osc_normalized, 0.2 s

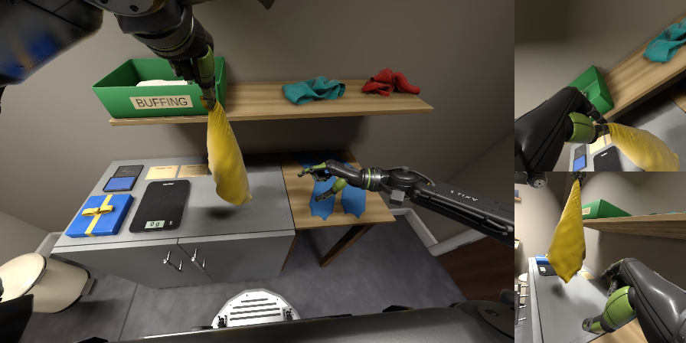R 403 -195 961, 1 73 -69, 62 53 57, 51, tips 15 2 125, 15 92 126, 6 44 74, -10 40 66, -21 39 59. L 421 53 1236, 22 0 -98, -98 -1 -22, 0, tips 15 -39 125, 17 -52 126, 6 -45 63, -10 -43 56, -22 -42 51. Base. Camera 100 -8 1380, 67 -5 -74, -8 -100 0

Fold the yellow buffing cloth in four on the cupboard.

[0.010, 0.076, 0.043, 0.089, 0.170, -0.099, 0.27, 0.003, 0.052, 0.000, 0.003, -0.055, -0.001, 0.000, 0.000, -0.011, 0.001, 0.000, -0.007, 0.000, 0.000, 0.000, 0.000, 0.000, 0.000, 0.000, 0.000, 0.000, 1.00, 0.000, 0.000, 0.000, 0.000, 0.000, 0.000, 0.000, 0.000, 0.000, 0.000, 0.000, 0.000, 0.000, 0.000, 0.000, 0.000, 0.000, 0.000]
